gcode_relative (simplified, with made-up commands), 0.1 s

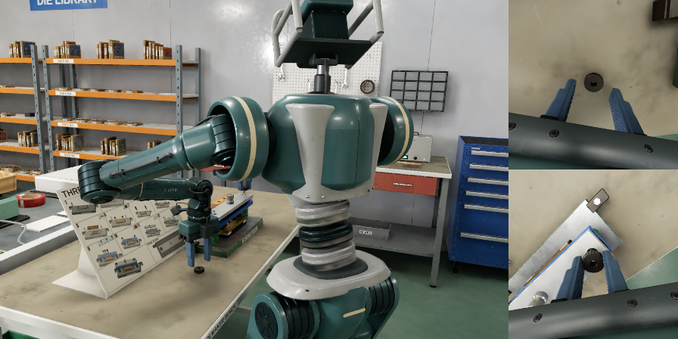R 611 -115 156, 0 0 -100, 19 -98 0, 27. L 312 187 42, 0 0 -100, 28 -96 0, 48. Base. Camera -782 631 561, 85 -48 -21, -49 -87 2

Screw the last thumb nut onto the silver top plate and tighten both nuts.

T1 G91 G1 X0.0 Y0.0 Z0.0 A0.0 B0.0 C0.0 S0.0
T2 G91 G1 X-0.1 Y0.1 Z-6.9
